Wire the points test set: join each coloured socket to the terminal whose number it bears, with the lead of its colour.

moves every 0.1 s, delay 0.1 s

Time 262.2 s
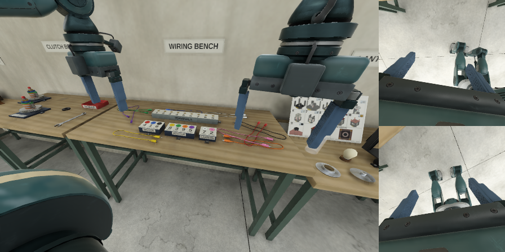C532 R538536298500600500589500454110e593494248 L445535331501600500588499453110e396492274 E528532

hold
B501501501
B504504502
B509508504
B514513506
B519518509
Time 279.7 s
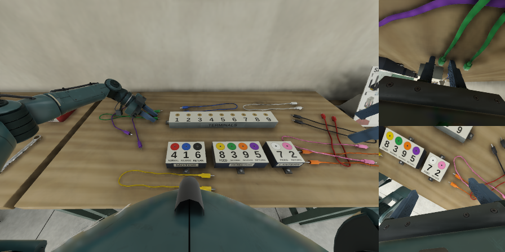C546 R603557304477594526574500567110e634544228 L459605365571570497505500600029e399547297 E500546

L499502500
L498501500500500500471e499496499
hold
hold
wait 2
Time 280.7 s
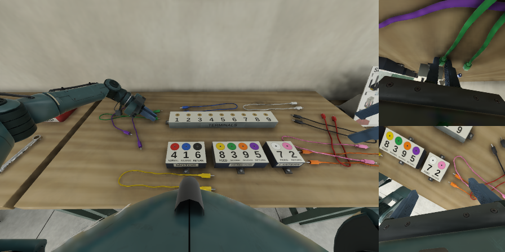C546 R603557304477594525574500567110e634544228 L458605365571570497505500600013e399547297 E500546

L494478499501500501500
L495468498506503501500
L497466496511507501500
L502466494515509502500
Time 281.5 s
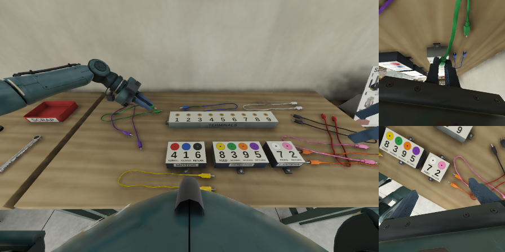C546 R603557304477594525574500567110e634544228 L460582361568573507522471593013e389534289 E500546

L519478487516510504500
L522481486516510504500
L524483486515510504500
L525485486515510505500
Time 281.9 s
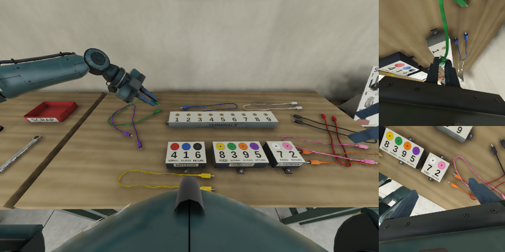C546 R603557304477594525574500567110e634544228 L467575356565574514535454582013e387530287 E500546

L525487486516510505500
L526490485516510506500
L527491485515510506500
L528492486515510507500e509484505
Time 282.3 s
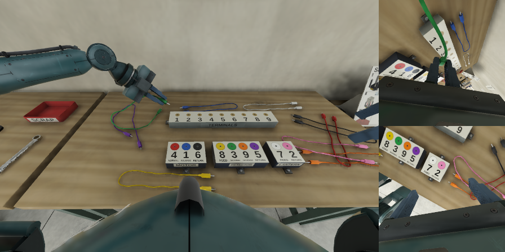C546 R603557304477594525574500567110e634544228 L479569348561576523551440561013e388525288 E500546

L527493486515510507500e511483506
L528494485515510507500e513483507
L528495485514510507500
L528496486514510508500
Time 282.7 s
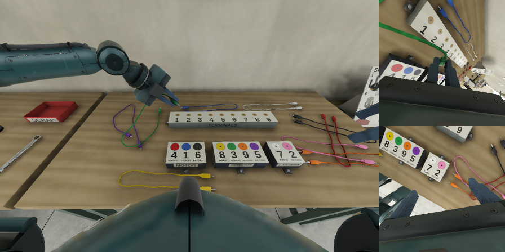C546 R603557304477594525574500567110e634544228 L491566342558576531565435539013e394518291 E500546

L528497486514510509500
L529498486514510509500
L529499486514510509500
L529500486514510509500e529483510
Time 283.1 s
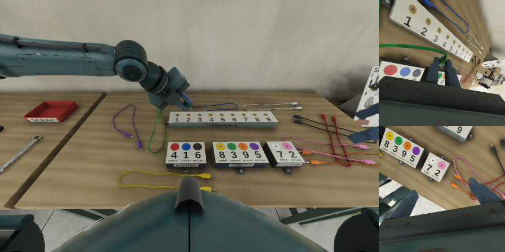C546 R603557304477594525574500567110e634544228 L501565337553576537576438518013e401514294 E500546

L528501485514510510500e532482509
L529502485513510510500e534484509
L529503486513510510500
L528504486513510511500
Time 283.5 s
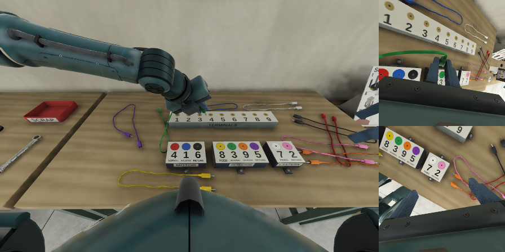C546 R603557304477594525574500567110e634544228 L515566330548575546586450492013e418505300 E500546

L528505486512510511500
L528507486512510511500
L528509486512510511500e546490501
L527511487512509512500
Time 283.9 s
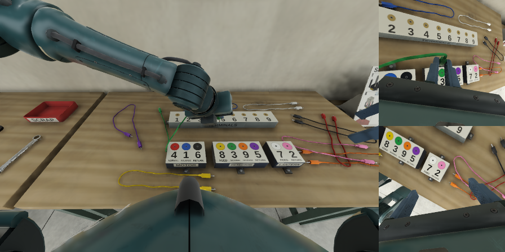C546 R603557304477594525574500567110e634544228 L526569324543573552590468471013e435501302 E500546

L526513487512509512500
L523518488511509513500
L520521490510509512500
L515522493507507509500
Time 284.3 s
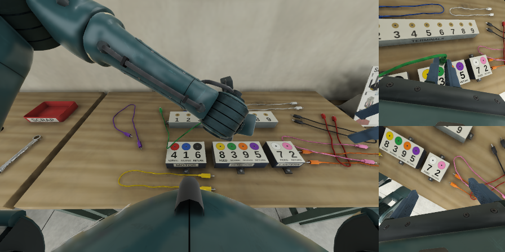C546 R603557304477594525574500567110e634544228 L535575319538572558590487457013e450500301 E500546

L509521496504504506500
L503513498
hold
L500500500500500500500
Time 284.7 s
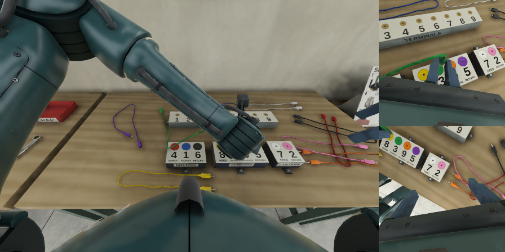C546 R603557304477594525574500567110e634544228 L540583317535571561587499451013e460504301 E500546

Le502497498
hold
hold
hold
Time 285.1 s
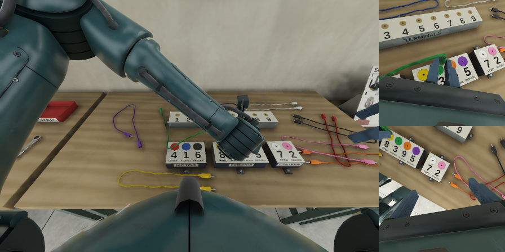C546 R603557304477594525574500567110e634544228 L540583317535571561587500451013e460503300 E500546

L498510496
L496519494
L497520495
L499513498
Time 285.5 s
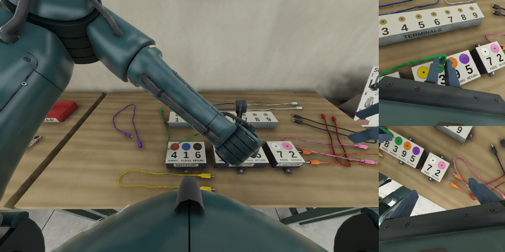C546 R603557304477594525574500567110e634544228 L539588316535571561587500451013e461506302 E500546

L500506499
hold
hold
L499502502
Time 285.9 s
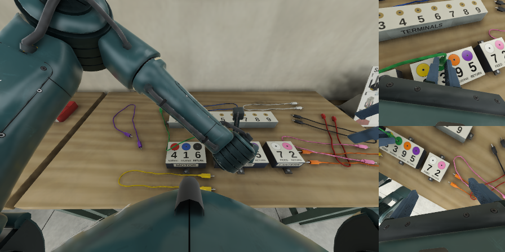C546 R603557304477594525574500567110e634544228 L539590315535571561587500451013e462508302 E500546

L499503502
L500505502
L500506500
L500508500e504503500
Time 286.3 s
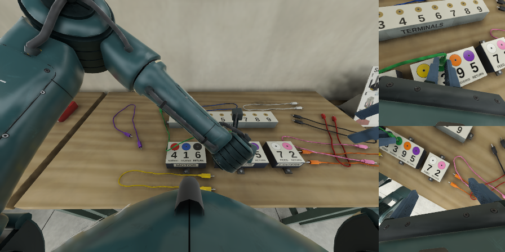C546 R603557304477594525574500567110e634544228 L539592316535571561587499451013e462509303 E500546

L500510500e505504500
hold
L500505501500500500500
hold
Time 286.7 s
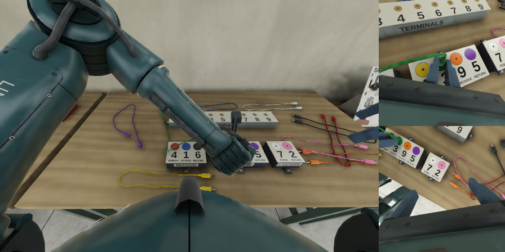C546 R603557304477594526574500567110e634544228 L539593316536570562587499451013e463510303 E500546

hold
L500507501
L500511501e499513505
L500514501e498518507
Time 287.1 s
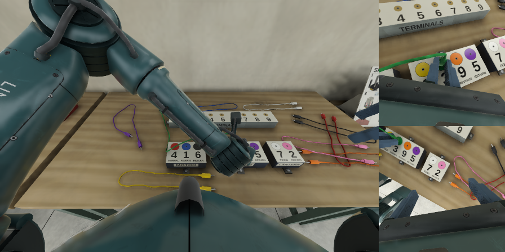C546 R603557304477594526574500567110e634544228 L539594316536570562587499451013e463511304 E500546

L500515501e498518507
Le498512505
hold
hold
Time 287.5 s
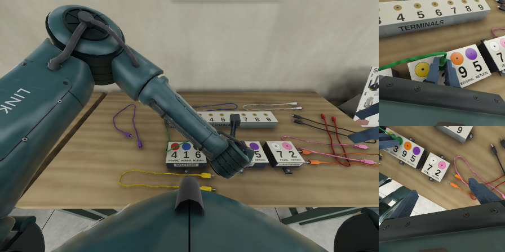C546 R603557304477594526574500567110e634544228 L539595316536569563587499451013e462515306 E500546

hold
L499506500
L499501500
L500499500
hold
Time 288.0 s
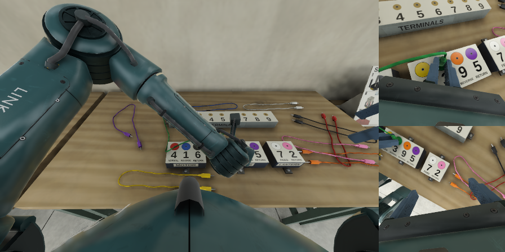C546 R603557304477594525574500567110e634544228 L539595316536570562587499451013e461514305 E500546

hold
hold
R493500503502496499460 L499499500500500501516
R484500507504492498460 L499498499
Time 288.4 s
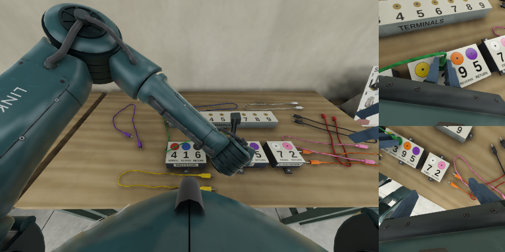C546 R602557304477594526573499569110e634544228 L539595316535571561587499451013e461514305 E500546

R474501512505488496460 L495489496
R467501515507485495460 L490480494e490483496
R464501517508483494460 L480469497499501501500e475473494
R464501517508482494460 L471462501497501502500e460469493
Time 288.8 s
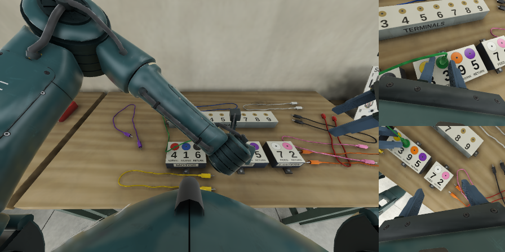C546 R591557309477593529559489580078e635541232 L536589314535571561587500450029e459511304 E500546

R464501517508483494460 L463462507496501503500e449471491
R464501517508483494465 L458467512496502503500e444475488
R464501517508483493500 L455472515497502503500
R463502517508483493500 L453475517497502503500
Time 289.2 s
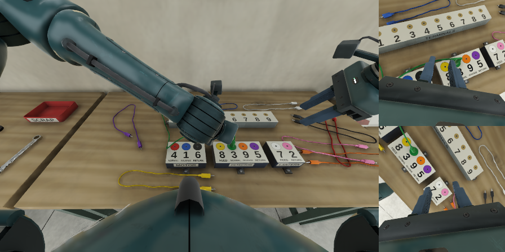C546 R574558317478591534532473591037e634532245 L518572318534575556585501448029e433497299 E500546

R464502517508483493500 L451479516496501504500
R465502517509483493500 L450482516496502504500e444497476
R464502516509483493500e488481530 L449484514496502503500e446501473
R464503516508484492500 L447485513496502503500
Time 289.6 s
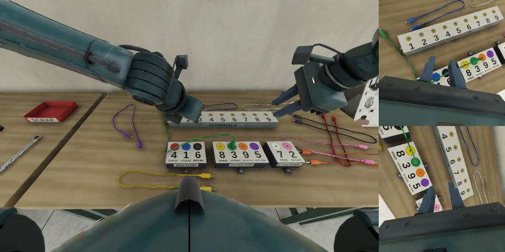C546 R559559324478589540506460592029e630525258 L497564325533579551584501445029e409496289 E500546

R464502517508484492500 L446487511496502504500
R465504517508484492500 L446489509496502504500
R465504517508484491500 L446490506496502503500
R464504517508484491500 L445491503496502503500e462519467
